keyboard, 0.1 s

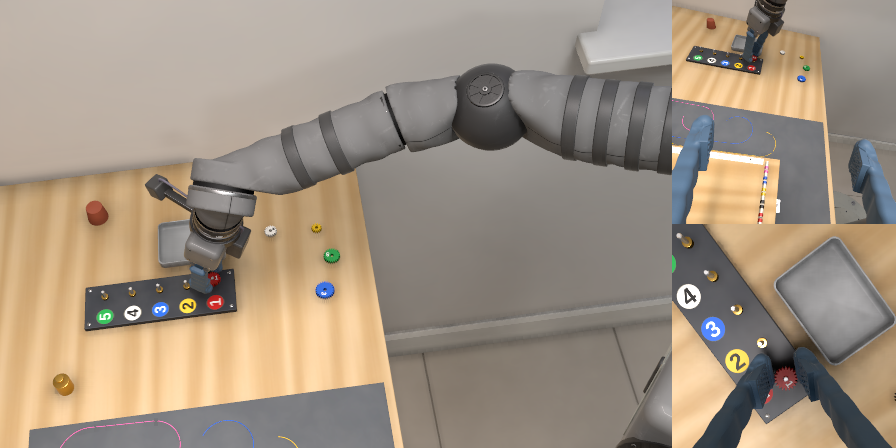R -240 1159 699, -25 96 10, 34 -1 94, 20. L -103 932 298, -5 56 83, 99 -5 9, 124. Camera 1193, -4 83 56, 100 4 0

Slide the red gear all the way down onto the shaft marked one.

R> f1 x5
